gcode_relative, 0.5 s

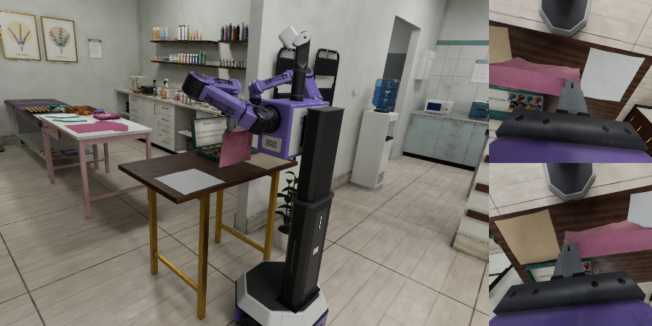R 356 -60 263, 1 0 -100, 0 100 0, 2. L 357 122 263, 1 0 -100, 0 100 0, 2. Base. Camera -735 1213 579, 63 -71 -31, -73 -68 7

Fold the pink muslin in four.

T1 G91 G1 X0.0 Y0.0 Z0.0 A0.0 B0.0 C0.0 S4.0
T2 G91 G1 X0.0 Y0.0 Z0.4 A0.0 B0.0 C0.0 S0.0
